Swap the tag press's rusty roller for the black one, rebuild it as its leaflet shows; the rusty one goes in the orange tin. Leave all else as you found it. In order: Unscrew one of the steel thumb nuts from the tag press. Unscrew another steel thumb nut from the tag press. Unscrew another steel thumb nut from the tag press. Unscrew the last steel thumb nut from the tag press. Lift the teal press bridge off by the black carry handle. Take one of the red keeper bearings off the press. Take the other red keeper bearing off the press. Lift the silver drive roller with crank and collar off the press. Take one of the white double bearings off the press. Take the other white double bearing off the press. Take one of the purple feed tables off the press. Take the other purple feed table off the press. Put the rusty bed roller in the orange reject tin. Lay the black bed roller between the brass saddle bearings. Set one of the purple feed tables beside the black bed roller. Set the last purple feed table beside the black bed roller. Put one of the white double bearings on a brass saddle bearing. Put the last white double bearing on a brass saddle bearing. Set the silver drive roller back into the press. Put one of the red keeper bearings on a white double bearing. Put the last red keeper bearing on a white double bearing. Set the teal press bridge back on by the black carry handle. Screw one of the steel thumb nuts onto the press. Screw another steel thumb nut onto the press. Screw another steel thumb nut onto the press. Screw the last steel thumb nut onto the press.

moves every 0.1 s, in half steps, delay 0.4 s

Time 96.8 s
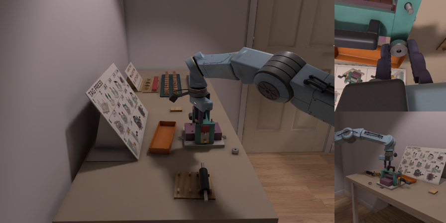C524 R525609466500600500535500406024e566549396

R504498489501394502500
R506498490501394502500
R509498491501394502500
R510498493501394502500
R513498494501392502500
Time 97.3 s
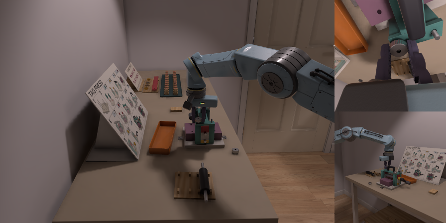C524 R523609464500600500598500482024e568546397

R513498496501392502500
R515498499501392502500
R514498502501392502500
R515498504501394502500
R514498506501394502500
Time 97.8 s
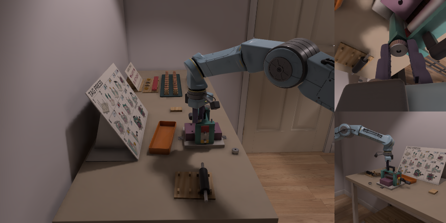C524 R524609461500600500559500581024e572540397

R512498507501396502500
R512498510501398502500
R510498511501396502500
R508496512501398502500
R505496511501418502500
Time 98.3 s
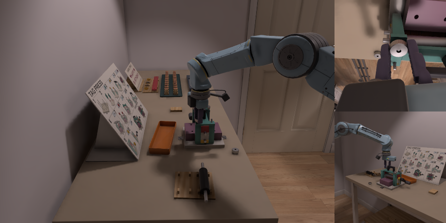C524 R527609460500600500462500592024e577537400

R504492507499458503500
R503492505499488503500
hold
hold
R502494504501502502510
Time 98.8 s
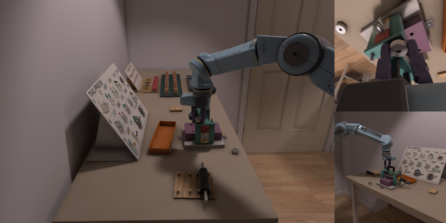C524 R529609462501600500404501526024e581538404

R504496503503508501506
R504498498503544501500
R497502490500580500500
R494502487498596501500
R493500490499600498500
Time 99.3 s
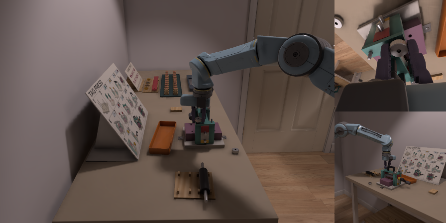C524 R529609463500600500402500521027e582539404

R489498492499604498500e472498478
R486500494499606498500
R488500497499606498500
R488500499499608498500
R487500502499606498500
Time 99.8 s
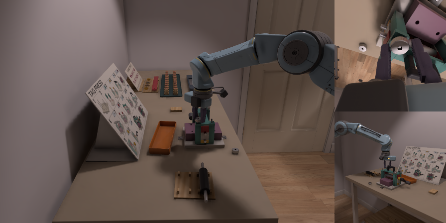C524 R528608461500600500446500584030e580536401

R487502506499608498500
R488502508499608498500
R492502511499606498500
R495502513499606498500
R499502512501582497470
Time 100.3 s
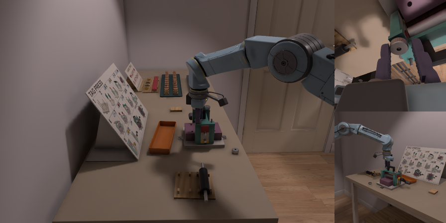C524 R525608460500600500543500590030e573538397

R504502507502540499500
R507502501500486500500
R509500496500432500500
R511500495500400500500
R513500494501392502500
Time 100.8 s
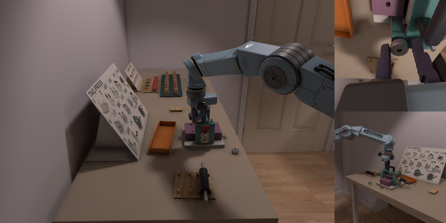C524 R523608462500600500597500525027e568544396

R513500496501392502500
R514500497501388502500
R514500502501390502500
R515500504501390502500
R514500506501390502500
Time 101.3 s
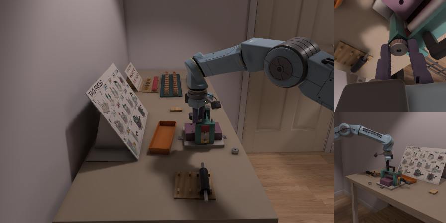C524 R524608461499600500557500582024e571540397

R513500509501392502500
R512500510501392502500
R510500511503394501500
R509500513502394504500
R506500513502402504500
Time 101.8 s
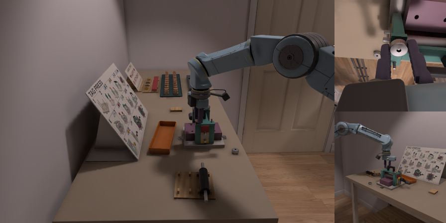C524 R527608460500600499461500592024e577537400

R504496509501442502500
R503494505501480502500
hold
hold
R502496504501498502510
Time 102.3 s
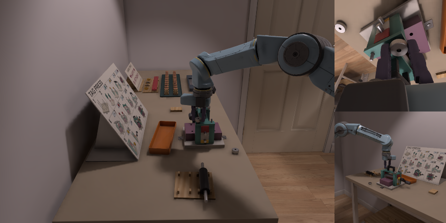C524 R529609462500600499405500530024e581538404

R504500503501504502505
R501500497501540502500
R497502490500578500500
R495500489499596498500
R493500490499602498500
R489500492499602498500
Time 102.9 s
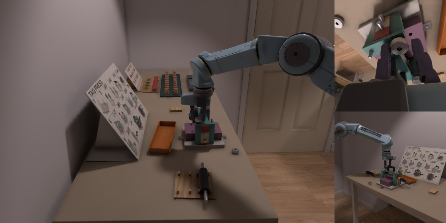C524 R529608463500600500403500524031e582538404

R488500495499606498500
R488500497499608498500
R487500500499608498500
R487500502499606498500
R487502506499608498500
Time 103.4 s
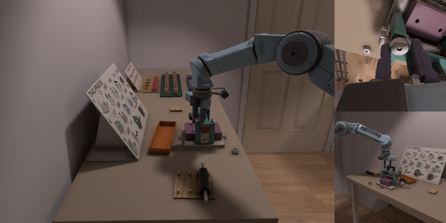C524 R528609461499600500446500584029e578536400

R488502508499608498500
R492502511499606498500
R497502512499608498500
R501502511499584498470
R502500508499540498500
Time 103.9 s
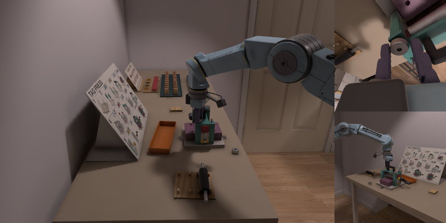C524 R524608460499600500552500585029e572539397

R505500502500484500500
R507500496502432499500
R509500496503400501500
R512500497501390502500
R512500497501390502500
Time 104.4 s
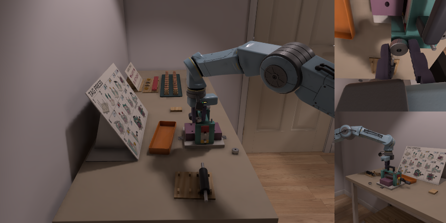C524 R523608462499600500597501523025e569544397

R513500498501390502500
R513500500501388502500e519486506
R513500505501390502500
R513500505501390502500
R512500507501392502500
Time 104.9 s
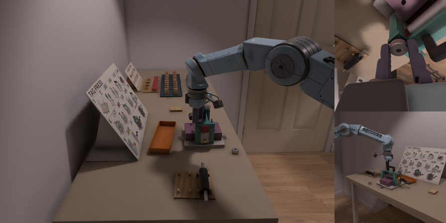C524 R525608460500600500549500587024e572539397

R511500508501394502500
R509500509501396502500
R507500510501394502500
R505498511501406502500
R504496507501444502500
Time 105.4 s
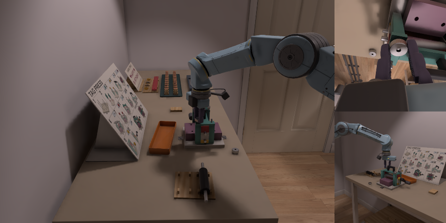C524 R527609460500600500459500591024e578537400

R502494504
hold
hold
R501496502
R501480502
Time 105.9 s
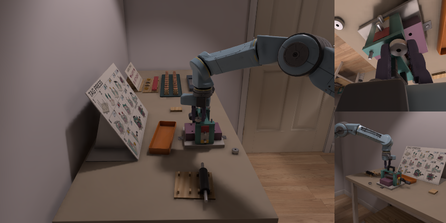C524 R529608463500600500403500523024e581538404

R502462499500504500500
R508458494500524500500
R515466486500548500500
R522482481499570498500
R527498478499584498500
